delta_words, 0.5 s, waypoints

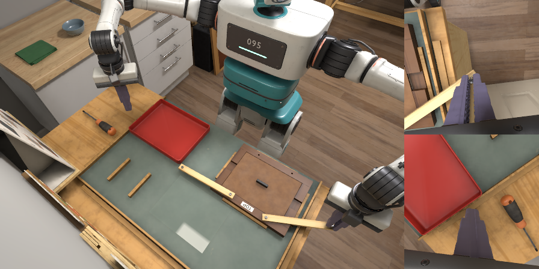R -279 672 621, 0 100 0, -99 0 -17, 0. L 352 742 224, 0 100 1, 81 1 -59, 7. Base. Camera 798, -2 81 59, 100 2 0

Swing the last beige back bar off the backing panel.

R right 10 down 1 near 6 ccw 2 L left 31 near 79 tipnear 1 close 3 B500500500
